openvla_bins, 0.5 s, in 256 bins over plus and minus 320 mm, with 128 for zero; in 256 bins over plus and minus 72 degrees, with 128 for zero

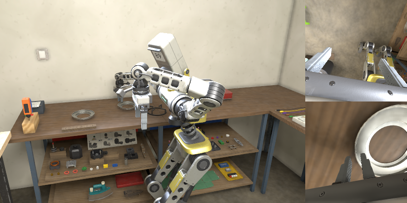R -273 -11 2149, -1 94 35, 79 22 -57, 22. L -49 78 1054, -1 94 35, -25 -34 90, 110. Base. Camera 789, 1 -94 -35

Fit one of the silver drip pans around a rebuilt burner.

128 133 130 128 128 128 51 128 128 128 128 128 128 255 128 128 128
